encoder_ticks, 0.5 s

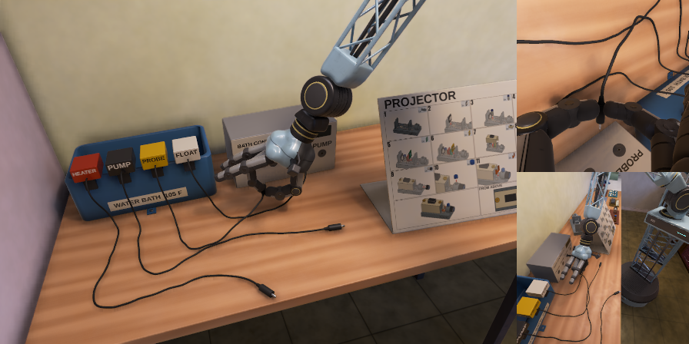R joints 44 53 33 111 -6 1 -45, 766 -117 67, 47 25 -85, 78 33 53, 4, tips 0 -17 158, 30 113 166, 0 11 161, -30 106 171. Torso joints 616. Camera 403 504 617, 42 -71 -56, -88 -47 -7
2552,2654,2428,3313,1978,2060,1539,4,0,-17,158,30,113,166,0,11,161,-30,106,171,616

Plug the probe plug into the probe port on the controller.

2716,2810,2590,3244,1792,2069,1359,0,0,-3,150,30,103,172,0,-10,147,-30,101,173,616
